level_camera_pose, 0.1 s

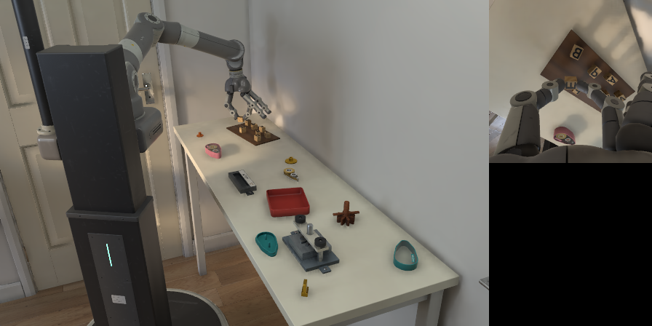R -49 677 1910, 5 100 -2, 92 -5 -38, 20, tips 0 -22 176, 30 122 159, 0 21 177, -30 122 159. Base. Camera 749, -2 43 90, 100 5 0
R488669728505600498592495462020t500500500i500500500m500500500r500500500 B500500500

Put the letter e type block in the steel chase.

R487663716505600499595495468004t500509496i500492506m500486495r500492506
